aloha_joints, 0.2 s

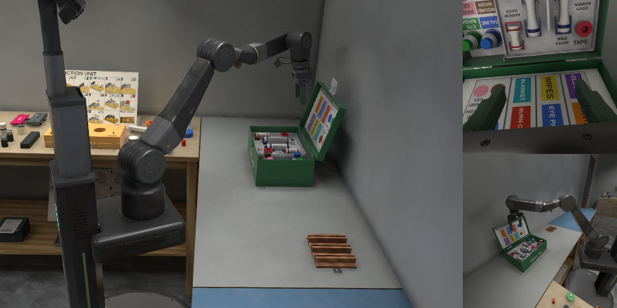R joints -18 52 28 -4 95 39, 742 136 1093, 11 -4 -99, 37 93 0, 82. Torso joints 408. Base. Camera -279 -1318 1642, 41 81 -42, 90 -43 4
[-0.313, 0.901, 0.485, -0.074, 1.663, 0.687, 0.75, 0.408, 0.000, 0.000, 0.000]

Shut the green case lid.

[-0.302, 0.889, 0.460, -0.173, 1.581, 0.665, 0.76, 0.408, 0.000, 0.000, 0.000]
